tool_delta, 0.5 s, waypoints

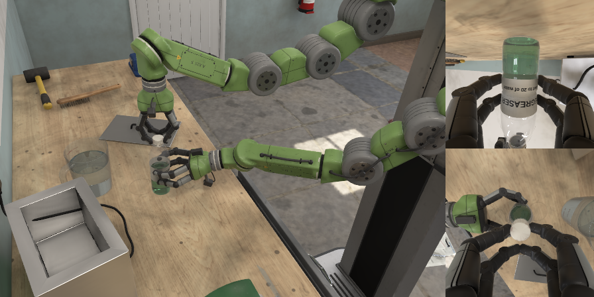R -163 595 852, 0 100 0, -100 0 -5, 24, tips 17 -18 145, 18 21 146, -18 5 141, -18 -5 141. L -163 703 834, -97 24 1, -1 -1 -100, 48, tips 18 32 146, 18 -33 146, -18 -32 146, -18 32 146. Camera 1683, 1 60 80, 100 -2 0

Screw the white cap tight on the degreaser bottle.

R500500500500500502485t501521490i500466484m500482490r500518490 L499500500500500500485t500483496i500527492m500527492r500472491
